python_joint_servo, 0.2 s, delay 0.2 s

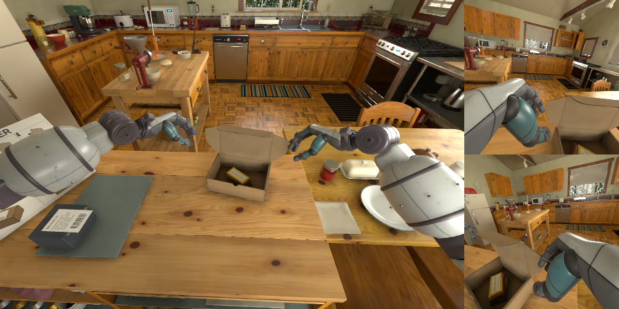R joints 52 41 -30 102 70 -57 30, 746 -138 178, -5 62 -79, 97 21 10, 35, tips 21 30 153, 29 85 154, 6 85 155. L joints 54 63 -42 108 63 -36 57, 743 264 201, 20 -64 -74, -98 -14 -14, 35, tips 21 -30 153, 30 -86 155, 6 -86 154. Torso joints 525. Base. Head 9 41. Camera 164 13 648, 74 11 -66, 15 -99 0
right.servo_j([0.902, 0.724, -0.523, 1.773, 1.222, -0.999, 0.516])
right.gripper.move(0.035)
right.move_thumb(0.021, 0.030, 0.153)
right.move_index(0.029, 0.085, 0.154)
right.move_middle(0.006, 0.085, 0.155)
left.servo_j([0.939, 1.106, -0.730, 1.889, 1.106, -0.629, 0.996])
left.gripper.move(0.035)
left.move_thumb(0.021, -0.030, 0.153)
left.move_index(0.030, -0.086, 0.155)
left.move_middle(0.006, -0.086, 0.154)
torso.move(0.525)
base.move(0.000, 0.000, 0.000)
head.move(0.151, 0.720)

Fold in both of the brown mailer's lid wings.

right.servo_j([0.891, 0.698, -0.494, 1.811, 1.012, -1.012, 0.921])
right.move_middle(0.006, 0.086, 0.155)
left.servo_j([1.033, 1.038, -0.753, 1.705, 1.413, -0.716, 0.750])
left.gripper.move(0.036)
left.move_thumb(0.021, -0.031, 0.153)
left.move_index(0.030, -0.085, 0.155)
left.move_middle(0.006, -0.087, 0.154)
